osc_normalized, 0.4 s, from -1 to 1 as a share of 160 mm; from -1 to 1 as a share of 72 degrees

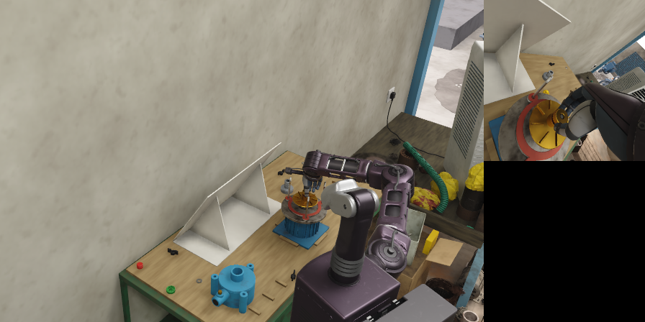R 563 -397 187, 0 1 -100, 68 -73 -1, 19, tips 10 24 104, 18 56 105, 3 54 104, -11 52 102, -23 53 91. Base. Camera -449 673 1238, 66 -51 -54, -59 -81 5

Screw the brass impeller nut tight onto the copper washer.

[0.001, -0.001, 0.004, -0.006, -0.002, -0.173, 0.91, 0.006, 0.011, -0.005, 0.000, 0.000, 0.000, 0.000, 0.000, 0.000, 0.000, 0.000, 0.000, 0.000, 0.000, 0.000, 0.000, 0.000, 0.000]
